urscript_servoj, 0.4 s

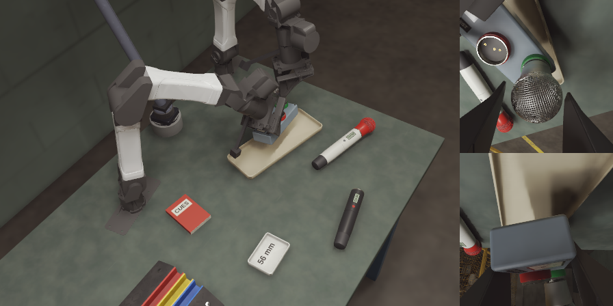R joints 46 9 108 27 75 -35, 340 19 939, 21 60 -78, -98 12 -17, 62. L joints 26 6 91 72 92 57, 334 130 1005, 19 -6 -98, -50 85 -15, 64. Camera 704 -859 1960, -32 57 -76, 91 42 -7
servoj([0.8017, 0.1593, 1.8825, 0.4643, 1.3033, -0.6168]) # right
rq_move(45) # right
servoj([0.4571, 0.0963, 1.5851, 1.2594, 1.6020, 0.9962]) # left
rq_move(38) # left

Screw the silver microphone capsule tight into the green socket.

rq_move(79) # right
servoj([0.4206, -0.0186, 1.7238, 1.2331, 1.5944, 1.6695]) # left
rq_move(67) # left
